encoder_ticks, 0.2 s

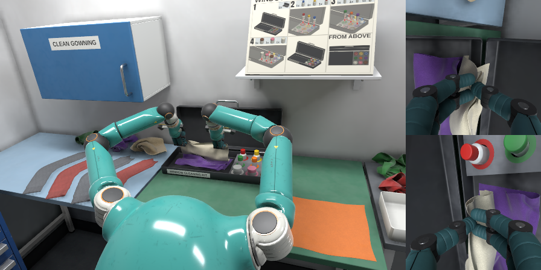R joints 144 34 -83 72 80 -83 -109, 664 51 106, 53 0 -85, -85 1 -53, 0, tips 0 -5 143, 12 5 145, -12 5 145. L joints 127 76 -69 96 -100 82 49, 667 240 103, 53 -1 -85, 85 -1 53, 0, tips 0 6 143, 12 -6 145, -12 -6 145. Torso joints 267. Base. Camera -465 -302 698, 85 33 -42, 33 -94 -8
3682,2434,1108,2866,2963,1101,803,0,0,-5,143,12,5,145,-12,5,145,3489,2917,1267,3142,911,2976,2610,0,0,6,143,12,-6,145,-12,-6,145,267,0,0,2048

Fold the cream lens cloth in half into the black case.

3681,2435,1108,2869,2962,1101,805,0,0,9,135,12,-7,139,-12,-7,139,3489,2918,1267,3145,911,2975,2612,1,0,-8,135,12,5,140,-12,6,139,267,0,0,2048
